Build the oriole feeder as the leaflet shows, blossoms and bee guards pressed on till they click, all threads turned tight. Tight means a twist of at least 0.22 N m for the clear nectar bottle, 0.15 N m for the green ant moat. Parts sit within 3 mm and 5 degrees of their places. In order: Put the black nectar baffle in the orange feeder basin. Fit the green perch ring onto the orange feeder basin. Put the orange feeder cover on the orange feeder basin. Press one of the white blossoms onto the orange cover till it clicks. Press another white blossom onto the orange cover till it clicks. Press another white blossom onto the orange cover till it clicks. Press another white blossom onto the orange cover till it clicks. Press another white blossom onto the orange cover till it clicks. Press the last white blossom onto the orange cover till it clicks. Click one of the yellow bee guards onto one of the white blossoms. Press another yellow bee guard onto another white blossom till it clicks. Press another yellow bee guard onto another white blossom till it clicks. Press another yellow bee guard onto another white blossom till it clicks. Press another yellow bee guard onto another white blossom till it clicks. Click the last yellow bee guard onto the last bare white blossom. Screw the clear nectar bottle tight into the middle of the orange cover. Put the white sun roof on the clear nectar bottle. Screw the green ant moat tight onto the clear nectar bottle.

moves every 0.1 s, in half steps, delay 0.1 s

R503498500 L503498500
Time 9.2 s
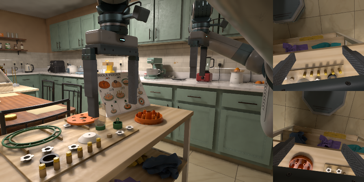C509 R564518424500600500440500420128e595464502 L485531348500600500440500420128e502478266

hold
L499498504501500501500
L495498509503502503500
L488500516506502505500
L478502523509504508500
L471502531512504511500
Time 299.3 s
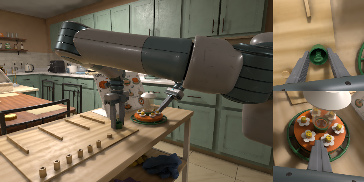C509 R533577490433570474464500593000e663520506 L476583449500600500563500578047e456489371

L503458500
L507442504500494500500e509468505
L512432508499488501500
L520422516499478501500
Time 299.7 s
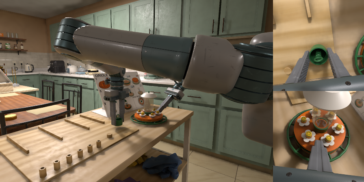C509 R533577490433570474464500593000e663520506 L476578450500600500562500578047e456486370

L531418523500470500500
L539416531500460500500
L545418537500454500500
L548418539500450500500
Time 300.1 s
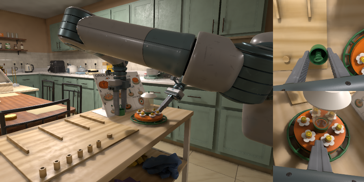C509 R533577490433570474464500593000e663520506 L480565453500600500550500587047e459479372

L551418539500450500500
L551418539500448500500
L552420540500448500500e546446545
L553424543500448500500
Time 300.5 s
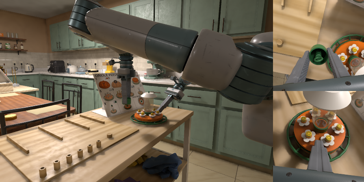C509 R533577490433570474464500593000e663520506 L488552459500600500524500597047e464471378

L556430546500448500500
L560444550500448500500
L564456551500448500500
L570472557500448500500
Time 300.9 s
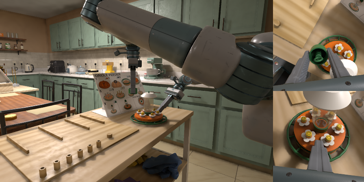C509 R533577490433570474464500593000e663520506 L496541467500600500495500600047e472463386

L573484560501448499500
L574494561503450500500
L572502558503452500500
L563506550500458500500
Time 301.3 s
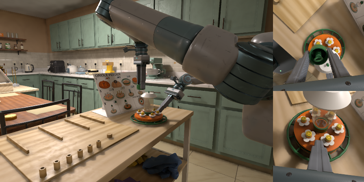C509 R533577491433570474464500593000e663520506 L508538476500600500467500594047e482459396

L551510542500466500500
L535512530500476500500
L522514518
L510510507501492499500
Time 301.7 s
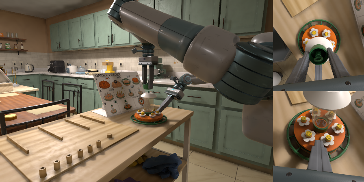C509 R533577491433570474464500593000e663520506 L517539484500600499448500585047e490459404

hold
hold
hold
hold
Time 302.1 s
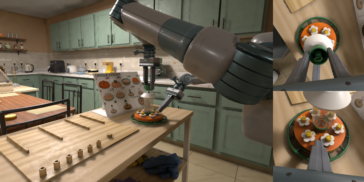C509 R533577490433570474464500593000e663520506 L518540485500600500445500583047e490459405

hold
L500502497
L500506497
L500510497
L500512497
L500514497
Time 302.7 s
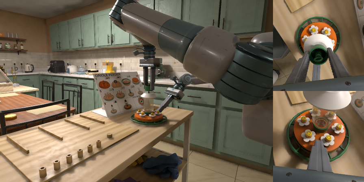C509 R533577491433570474464500593000e663520506 L518541485500600500445500584047e490460405

hold
hold
hold
hold
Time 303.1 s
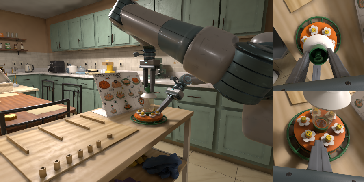C509 R533577491433570474464500593000e663520506 L518543485500600500445500584047e490461405

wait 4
L500498497
hold
hold
L500502497
L500504497
L500506497
L500506497500508500500
L501504499500544500500
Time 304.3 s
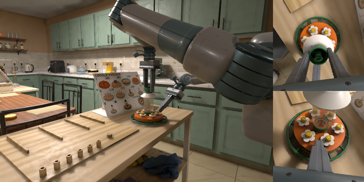C509 R533577491433570474464500593000e663520506 L518544484500600500445500584047e490461405

L500504497500584500500
L500504497500616500500e488530508
L500504497500632500500
L500504497500638500500
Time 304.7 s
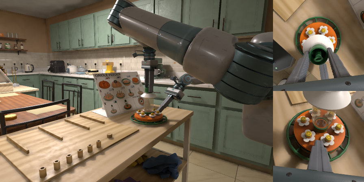C509 R533577490433570474464500593000e663520506 L518544484500600500477500597047e488463405

L500504497500642500500
L500504497500642500500
L501504499500642500500
L501504499500642500500
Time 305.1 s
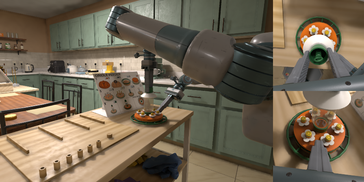C509 R533577491433570474464500593000e663520506 L518544484500600500551500586047e485468406

L501504499500642500500
L500504497500642500500e492528506
L501504499500640500500
L501502499500640500500
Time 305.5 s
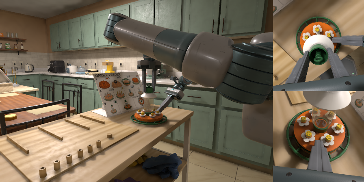C509 R533577490433570474464500593000e663520506 L518544484500600500597500525047e484473407

L501502499500642500500
L501502499500642500500
L501502499500642500500
L501502499500642500500
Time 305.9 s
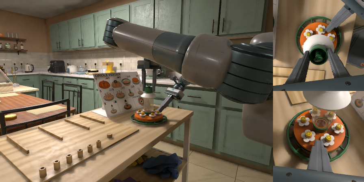C509 R533577490433570474464500593000e663520506 L518544484500600500587500451047e482477407

L501502499500642500500
L501502499500642500500e497522506
L501502499500642500500
L501502499500642500500
